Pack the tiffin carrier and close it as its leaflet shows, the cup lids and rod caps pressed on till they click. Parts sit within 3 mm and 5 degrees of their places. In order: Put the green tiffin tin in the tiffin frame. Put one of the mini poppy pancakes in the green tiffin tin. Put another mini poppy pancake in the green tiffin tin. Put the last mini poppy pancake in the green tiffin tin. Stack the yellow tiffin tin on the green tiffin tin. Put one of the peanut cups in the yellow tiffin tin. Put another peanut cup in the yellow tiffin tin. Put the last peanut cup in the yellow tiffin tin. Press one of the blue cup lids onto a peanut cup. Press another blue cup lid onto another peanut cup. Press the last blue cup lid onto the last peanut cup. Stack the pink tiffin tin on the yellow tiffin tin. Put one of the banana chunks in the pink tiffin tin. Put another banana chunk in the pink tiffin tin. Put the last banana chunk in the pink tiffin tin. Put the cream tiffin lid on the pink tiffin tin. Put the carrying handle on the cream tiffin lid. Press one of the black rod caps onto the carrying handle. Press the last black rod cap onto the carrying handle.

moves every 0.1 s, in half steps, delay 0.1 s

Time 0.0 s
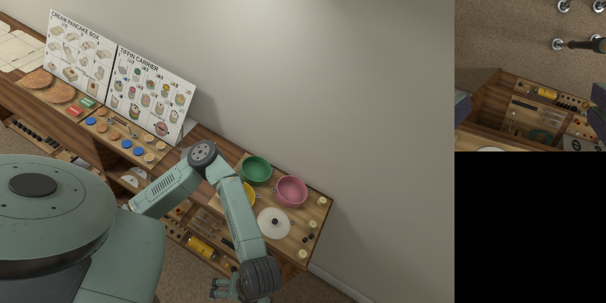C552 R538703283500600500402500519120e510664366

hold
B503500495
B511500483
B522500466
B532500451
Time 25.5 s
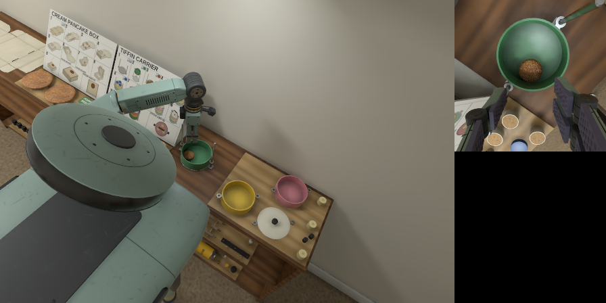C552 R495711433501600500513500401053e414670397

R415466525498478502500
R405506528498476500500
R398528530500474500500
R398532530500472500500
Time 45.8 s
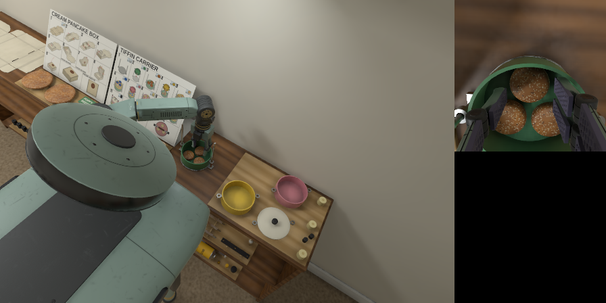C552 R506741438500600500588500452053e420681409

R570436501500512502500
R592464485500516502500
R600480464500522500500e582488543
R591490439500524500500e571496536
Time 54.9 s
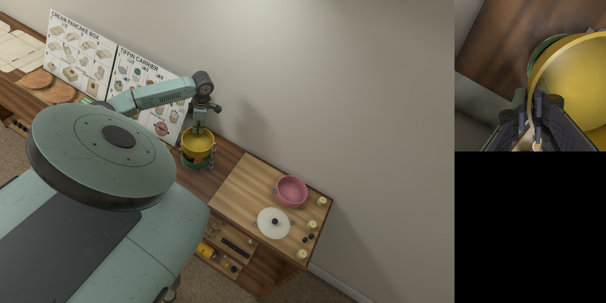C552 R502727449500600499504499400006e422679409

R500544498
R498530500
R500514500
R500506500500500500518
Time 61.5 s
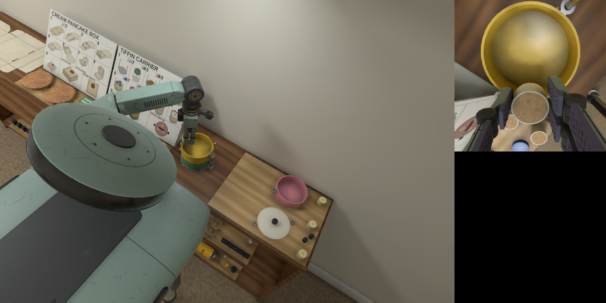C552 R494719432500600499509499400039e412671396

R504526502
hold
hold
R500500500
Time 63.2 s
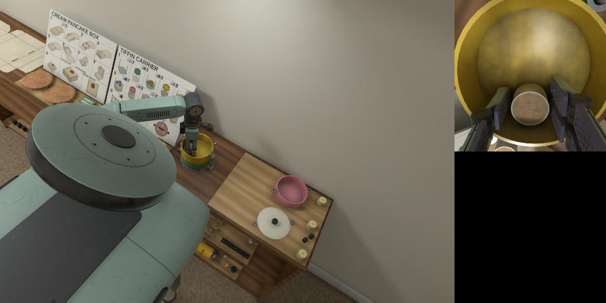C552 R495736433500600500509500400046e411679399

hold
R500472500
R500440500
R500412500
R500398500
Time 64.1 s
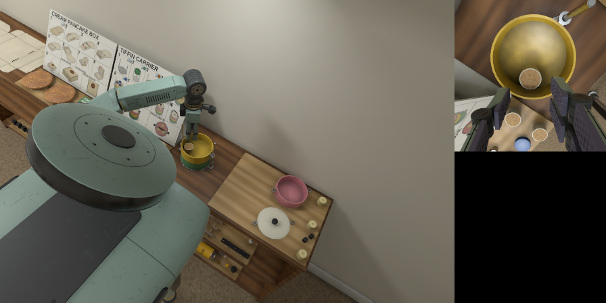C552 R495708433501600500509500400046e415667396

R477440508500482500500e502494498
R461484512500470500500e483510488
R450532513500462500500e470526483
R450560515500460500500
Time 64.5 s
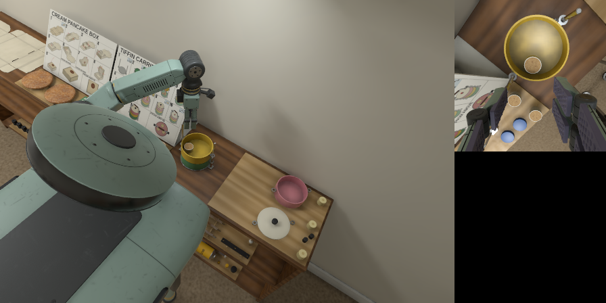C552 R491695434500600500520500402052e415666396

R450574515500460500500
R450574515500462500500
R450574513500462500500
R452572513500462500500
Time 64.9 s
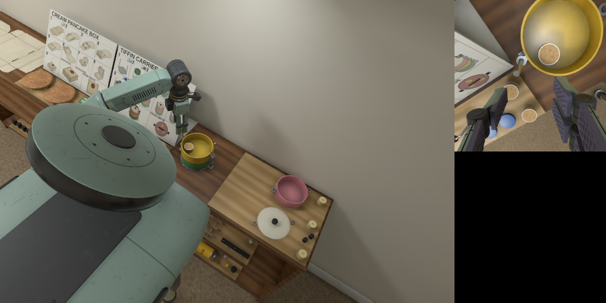C552 R481709437500600500547500412052e407673391

R452574515500462502500
R452574515500462500500
R454568513500464500500
R459560512500468500500
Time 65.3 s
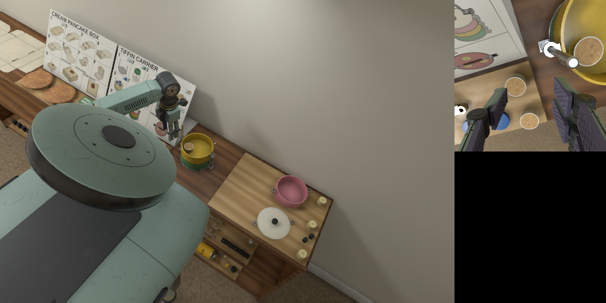C552 R471724440500600500569500428052e401679385

R469546509500476500500
R479532506500484500500
R490516503
hold
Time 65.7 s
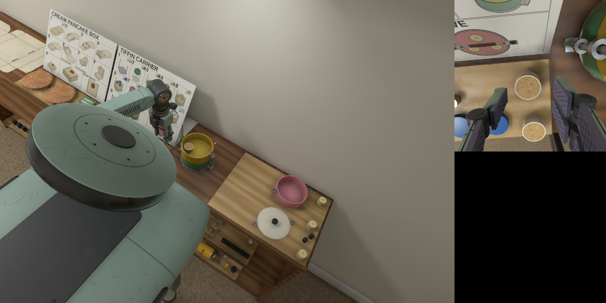C552 R464734442500600500581499442052e397683381

hold
hold
hold
R500522500
R498542500
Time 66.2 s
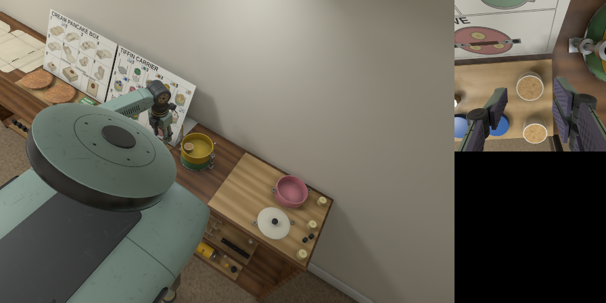C552 R463735442500600500582500443052e397684381

R498554500500498500500
R500550500
R500542500
R500530500
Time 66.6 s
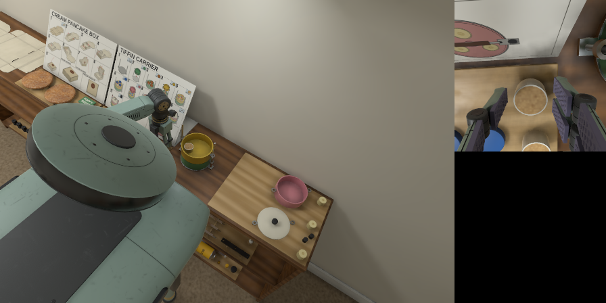C552 R463746442500600500582499443052e396688381

R500514500
hold
R500500500
R500500500500500500484
hold
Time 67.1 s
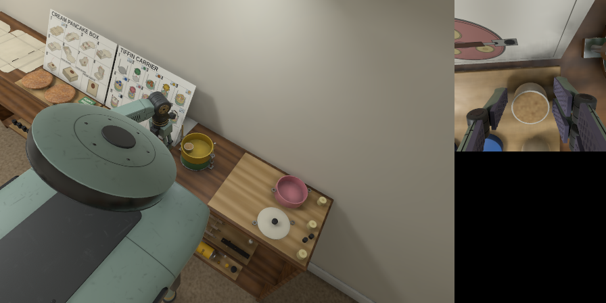C552 R463748442500600500582500443052e396690381

hold
hold
hold
hold
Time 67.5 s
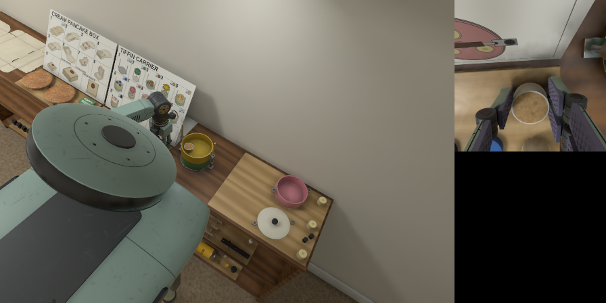C552 R463748442500600500582500443039e396690381

R500500500500500500496
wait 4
R500474498
R502444496500498500500
R509422487500488500500
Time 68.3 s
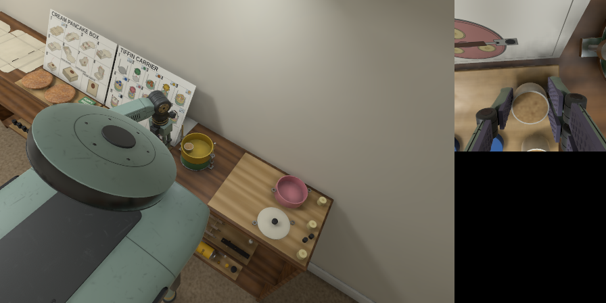C552 R463745442500600500582500443039e396689381

R519420476500476500500
R526440466500468500500
R528462463500466500500
R530474463498464500500
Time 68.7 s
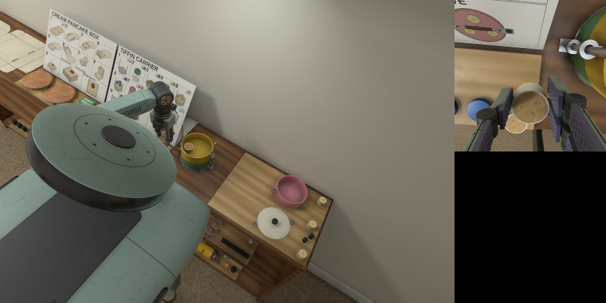C552 R467731436500600501591500459039e398680379

R530476463498464500500
R530478463498464500500
R530478463500464500500
R530478461500462500500e506484499
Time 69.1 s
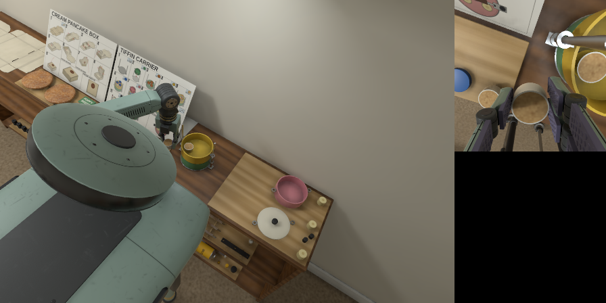C552 R474726429500600500599500484039e399673378

R530476463500464500500e503502508
R532478467498464498500e507496511
R535478473498464498500e514490518
R540478480498464500500e519492530
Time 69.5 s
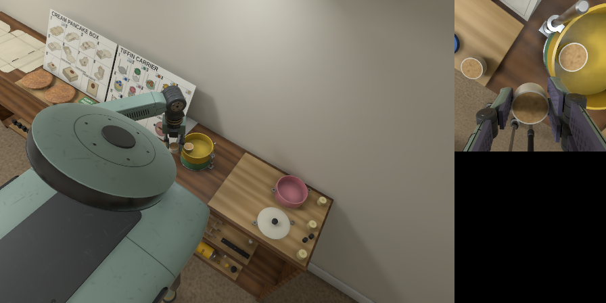C552 R480721421500600500599500511039e401670378

R545478489500464500500e526500543
R552478499500464500500e533496550
R557478508500464500500e540496556
R564480519500464500500e550494563
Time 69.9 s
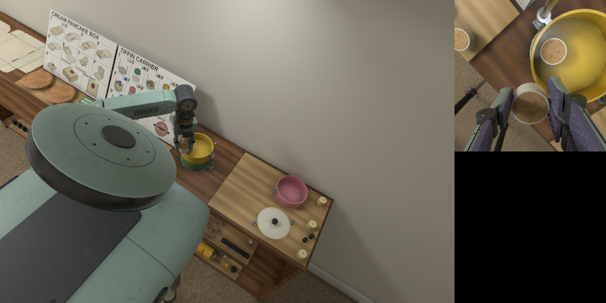C552 R490716420500600500593500536039e406669386

R568488525500464498500e553500566
R562512527500470498500e548516563
R548538523500476500500e533516546
R529548513500486500500e519514526
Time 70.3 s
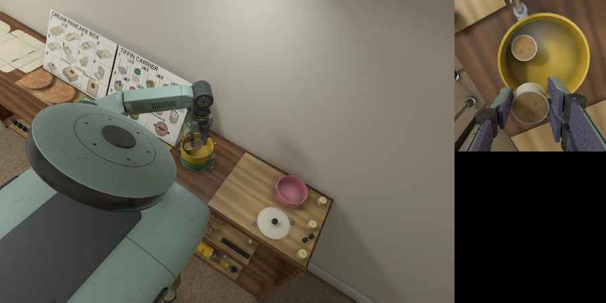C552 R503716425500600500583500556039e416669399

R514540505
R502524500502498498500
hold
hold
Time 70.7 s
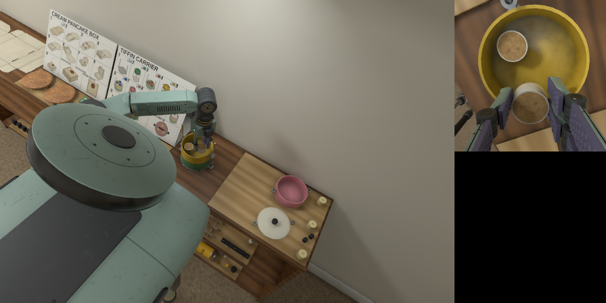C552 R506723426500600500579500561039e419671403

R500500500
R500504500
R500520500
R498538500
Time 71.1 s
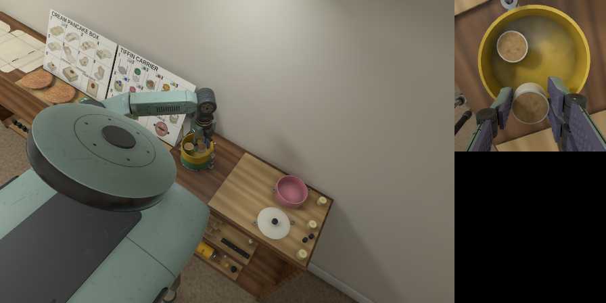C552 R506724426500600500579500561039e419671403

R498546500
R500546500
R500538500
R500528500
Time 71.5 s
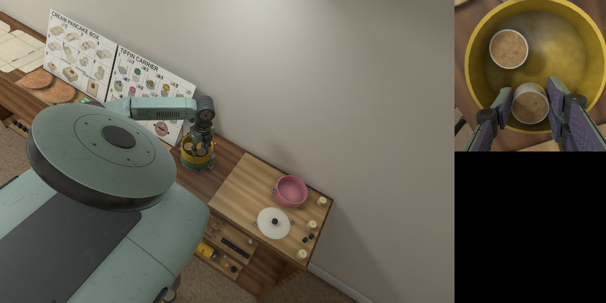C552 R506733426500600500579500561039e418675404

R500514500
R500504500500500500510
R500500500500500500507
hold
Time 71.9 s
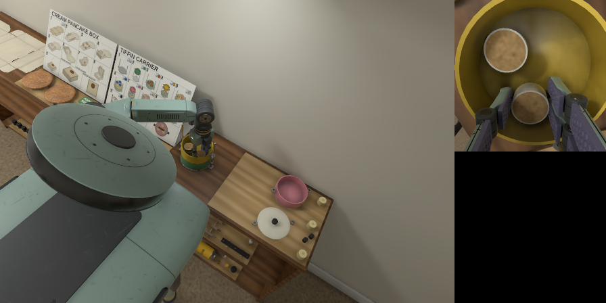C552 R506736426500600500579500561042e418676404

hold
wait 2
R500474500
R498446500500502500500
R492420499500504500500
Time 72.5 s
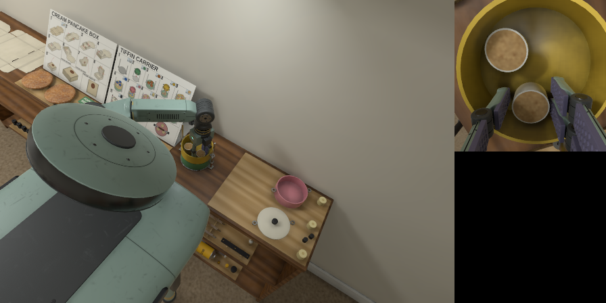C552 R506734426500600500579500561046e418675404

R482410500500510500506e494476481
R462422498500520500500e480496478
R444442496500528500500
R432470495498534502500
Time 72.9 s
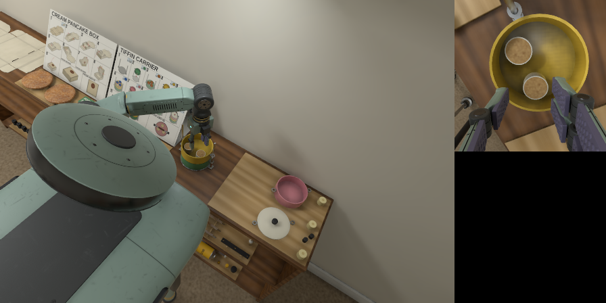C552 R502717426500600501584499554052e416671400

R430492493498536502500
R430510493500538502500e453520451
R430522495500538500500e452514441
R428530495500536502500e453508433
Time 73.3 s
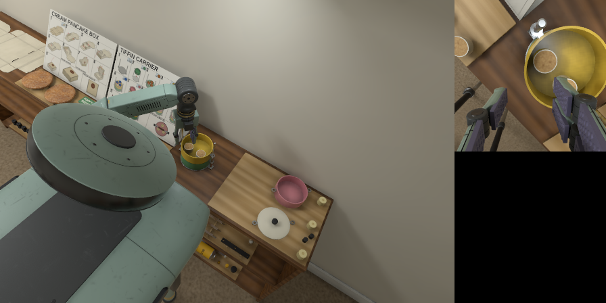C552 R488714424501600500595499532052e406677392

R430536495500536500500e456518435
R430540495500536500500e463512432
R430544493500536502500e463518432
R430544495500536502500e467512430
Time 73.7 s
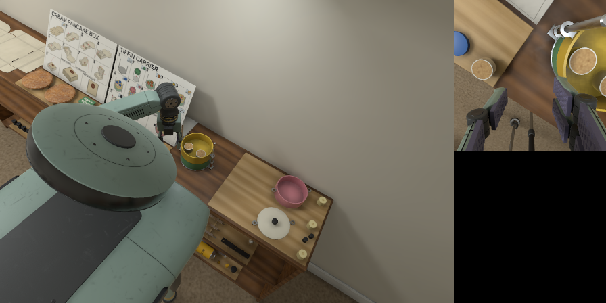C552 R473721423501600500600499506052e397680378

R432544493500536500500e471520433
R436540495500534500500e474532443
R442536494500530500500
R456528495500522502500e486524464
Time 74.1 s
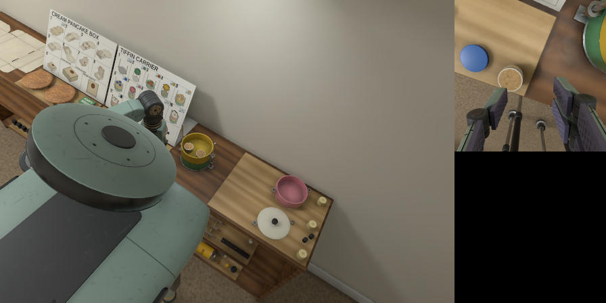C552 R459730422501600500598499480052e391685364

R470520497500516502500e493504473
R486510499e497494486
hold
hold
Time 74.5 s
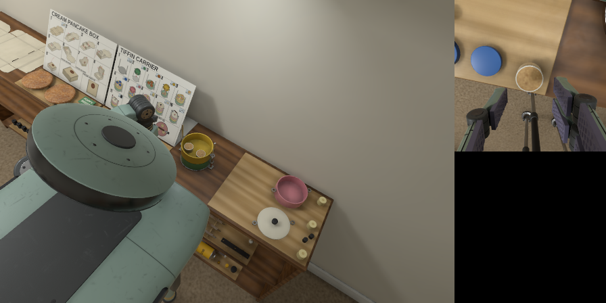C552 R452735421500600500595500468052e389688358

hold
R500520502
R500542502
R500552500
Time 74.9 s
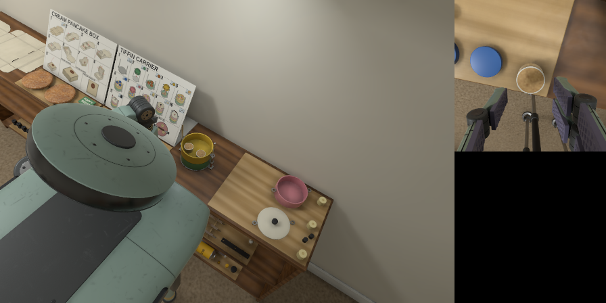C552 R452738421500600500595500468052e388688358

R500550500
R500542500
R500530500
R500514500
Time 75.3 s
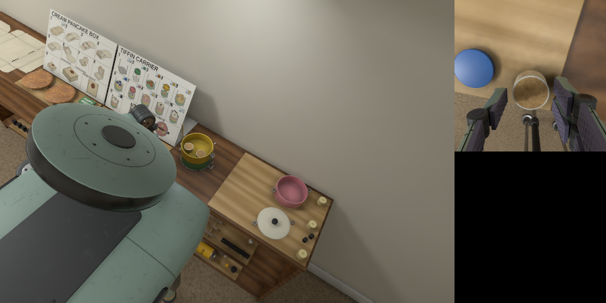C552 R452747421500600500595500468052e388693358

hold
hold
R500500500500502500484
hold
hold
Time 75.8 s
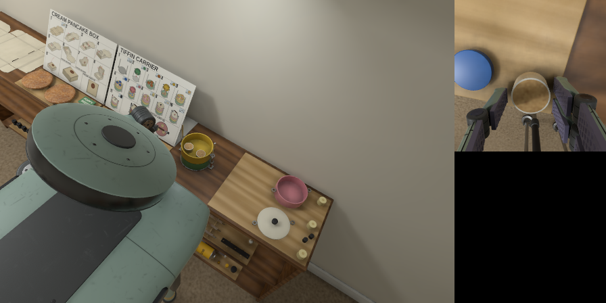C552 R452748421500600500595500468051e388694358

hold
hold
hold
R500500500500500500496
hold
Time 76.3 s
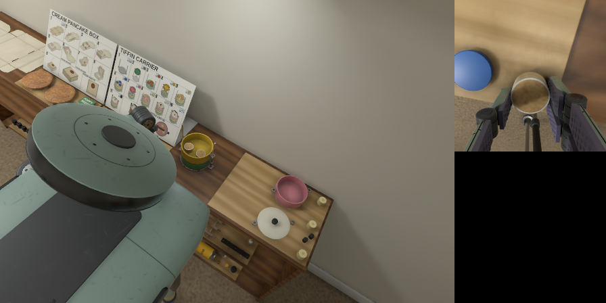C552 R452748421500600500595500467039e388694358

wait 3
R500470500
R502438500
R514412499500502500500
R530408497500506500500
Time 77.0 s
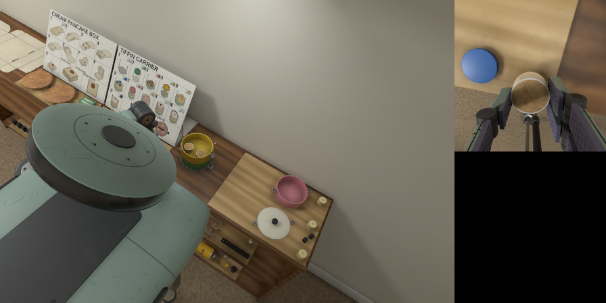C552 R452740421500600500595500467039e388691358

R559420494500512500500
R583438495500516500500
R603458499498520500500
R608468507498520500500
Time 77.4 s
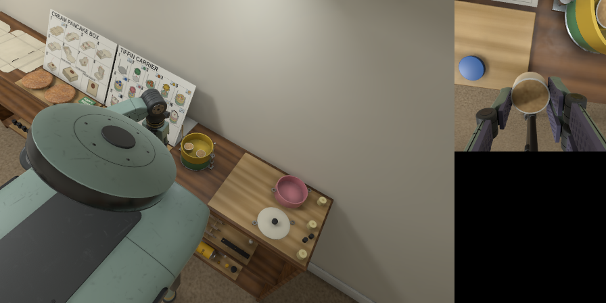C552 R465725420499600501591501459039e392680366

R606476521500520498500
R605480533500516498500
R602484547500514498500
R595488556500512498500
